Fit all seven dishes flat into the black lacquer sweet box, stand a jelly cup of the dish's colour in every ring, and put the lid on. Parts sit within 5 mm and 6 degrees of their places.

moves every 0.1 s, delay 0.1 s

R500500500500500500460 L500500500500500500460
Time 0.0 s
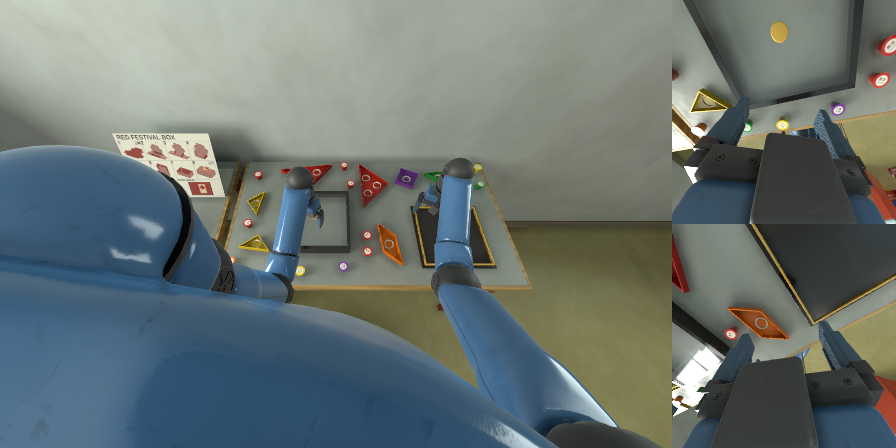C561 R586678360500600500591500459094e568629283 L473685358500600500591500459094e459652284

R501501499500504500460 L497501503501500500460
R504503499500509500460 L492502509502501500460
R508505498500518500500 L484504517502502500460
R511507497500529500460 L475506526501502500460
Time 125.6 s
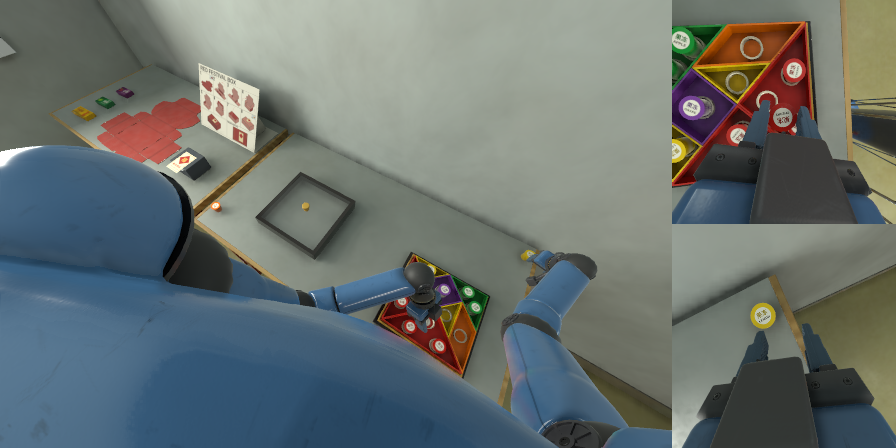C561 R687701321538586533566500425051e599633256 L572692269533587463425500434040e473651274

B501472526
B500479520
B500488513
B500495506
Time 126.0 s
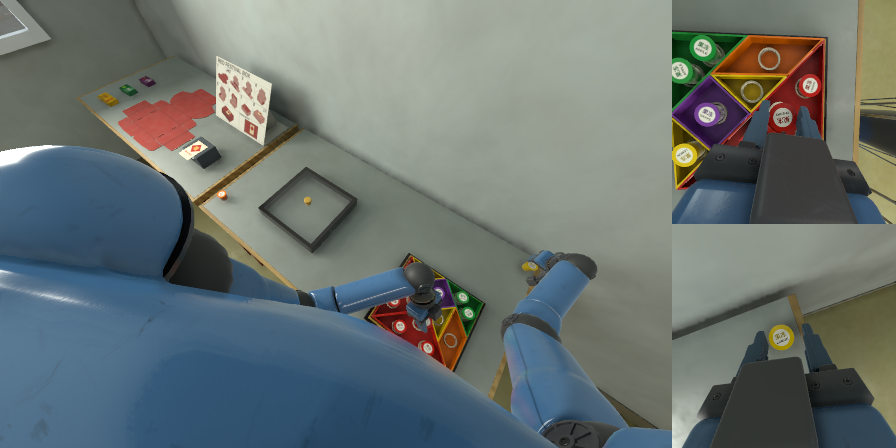C561 R687701321537586533566500425051e600633256 L571692269533587463425500434040e474651273

hold
hold
hold
hold
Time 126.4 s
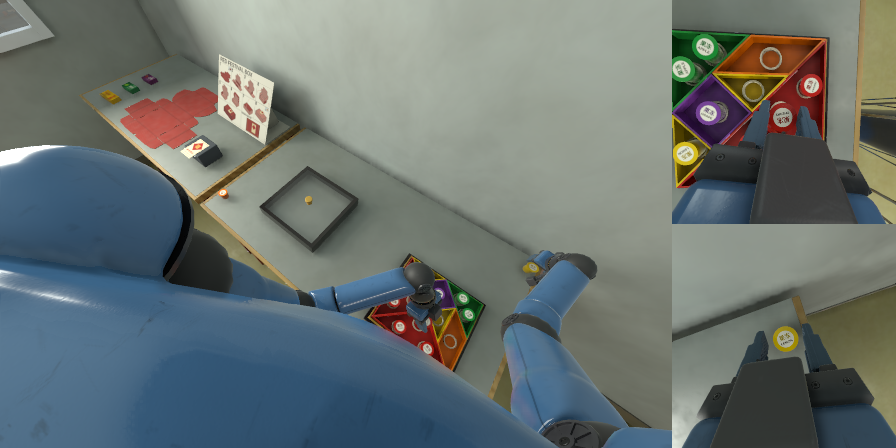C561 R688700321538586533566500425051e602633256 L572692269533587463425500434040e476651272

hold
hold
hold
hold
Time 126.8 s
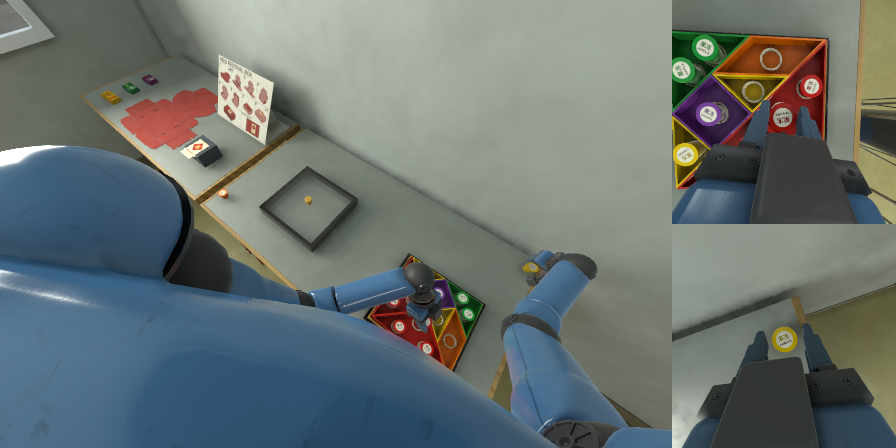C561 R687701321538586533566500425051e601633256 L572692269533587463425500434040e475651272

hold
hold
hold
L499500500
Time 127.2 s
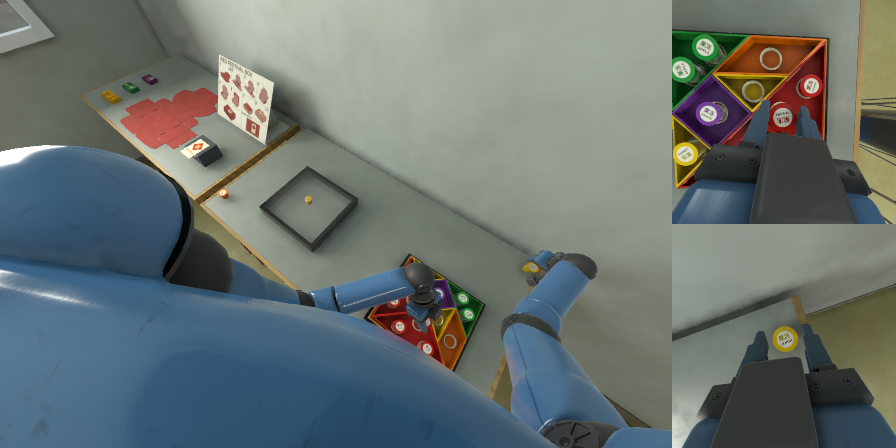C561 R688700321538586533566500425051e601633256 L572692269533587463425500434040e475651272

hold
hold
L500499500
hold
R500501500 L500502500
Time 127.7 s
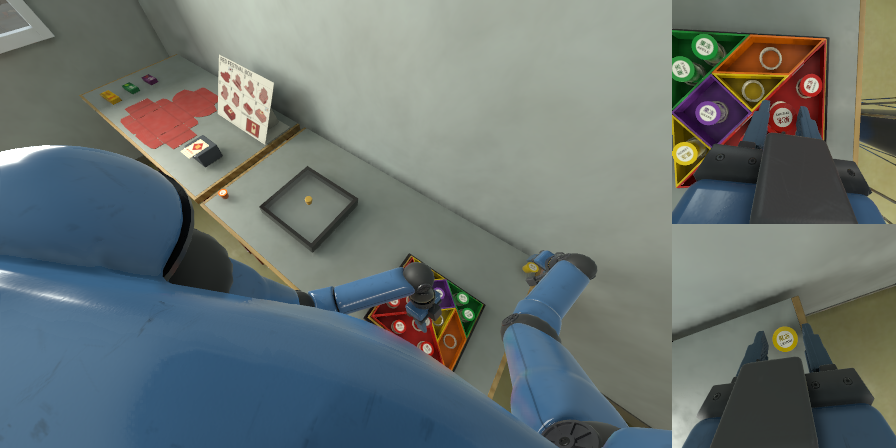C561 R688700321538586533566500425051e601633256 L572692269533587463425500434040e475651272

R499503500 L499506500
R499504501 L499510500
R499506501 L499512500
R499507500 L499513499
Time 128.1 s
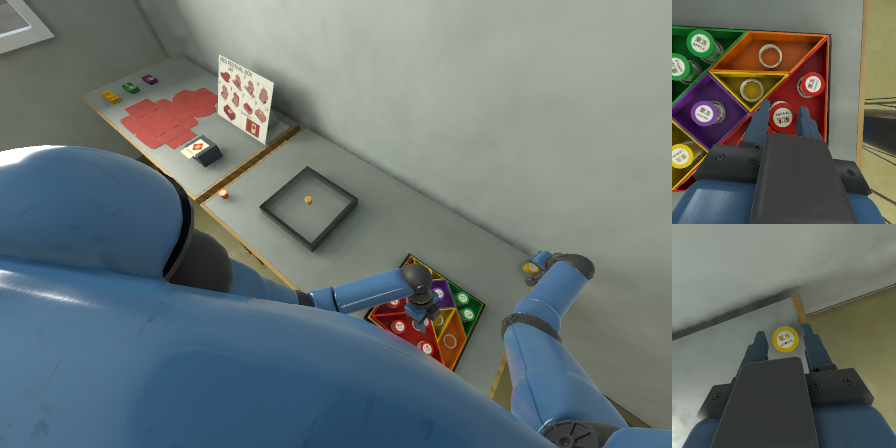C561 R687702321538586533566500425051e601633256 L571695269533587463425500434040e475651272

R499507500 L499514499
R500506500 L499513500
R500505500 L500510500
R500503500500500500497 L500507500
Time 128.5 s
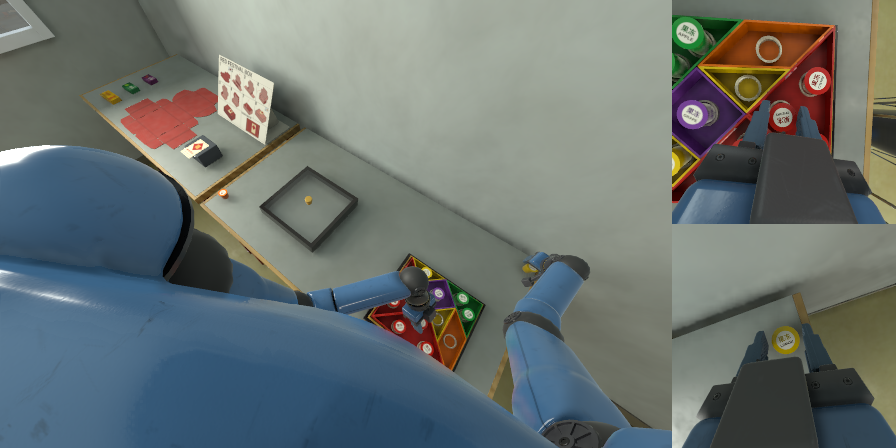C561 R687705321538586533566500425051e602632257 L571701269533587463425500434040e474651272

R500502500 L500504500
L499502500500500501510
hold
R499499500500500500497
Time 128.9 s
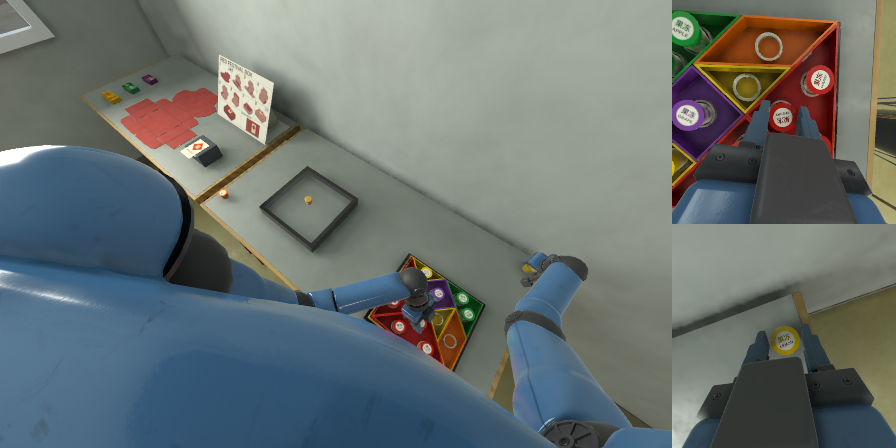C561 R687706321538586533566500425048e603631257 L571702269533587463425500434040e474651272

hold
R500500499500500500497
hold
R500499500500500500497
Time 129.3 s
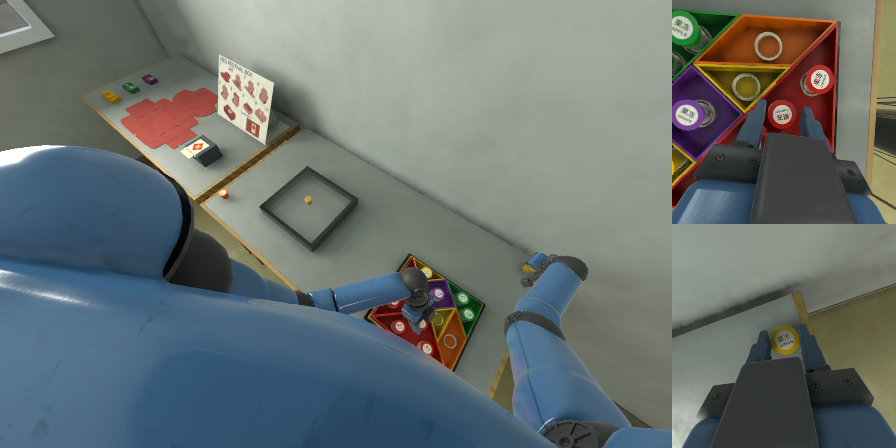C561 R687706321538586533566500425042e603631257 L571702269533587463425500434050e474651272

hold
R500500500500500500497
hold
R500497500 L500496500
R499494500 L500488500
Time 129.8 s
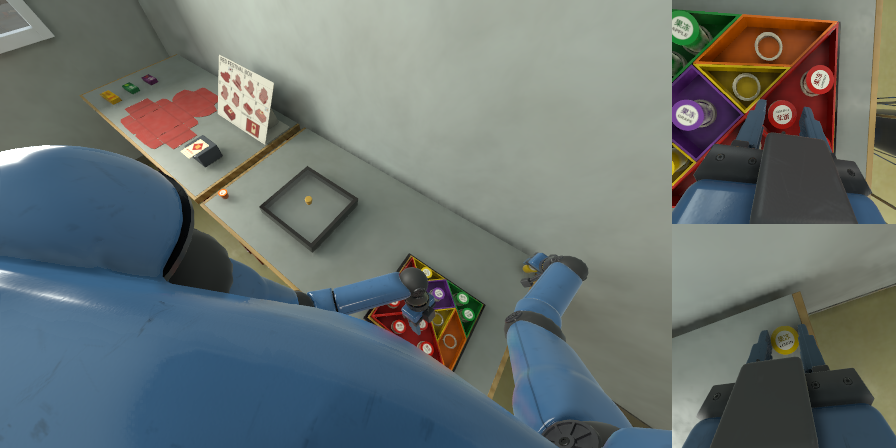C561 R687706321538586533566500425039e603631257 L571702269533587463425500434050e474651272

R496491498 L496484503
R489488495 L489487507500498500500
R477487490500501500500 L477490515499496500500
R464486484500502500500 L465493524499494499500
